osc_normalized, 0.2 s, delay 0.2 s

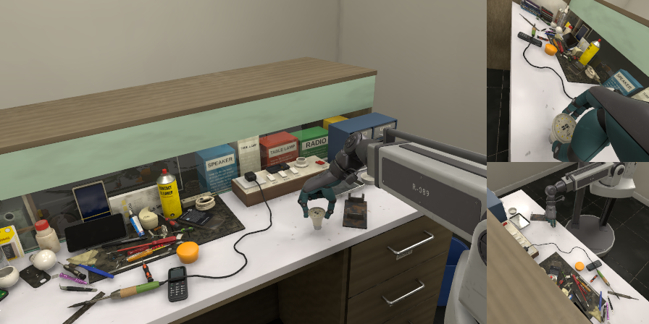R 411 -405 69, 0 8 -100, 100 1 0, 41, tips 15 16 122, 24 73 123, 6 71 123, -8 29 69, -17 31 61. Camera 278 444 653, 34 -84 -43, -94 -34 -8

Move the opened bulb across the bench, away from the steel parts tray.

[-0.005, 0.008, -0.028, 0.000, 0.000, 0.000, 0.44, 0.000, 0.000, 0.000, 0.000, 0.000, 0.000, 0.000, 0.000, 0.000, 0.001, 0.002, -0.006, 0.000, 0.000, 0.000]
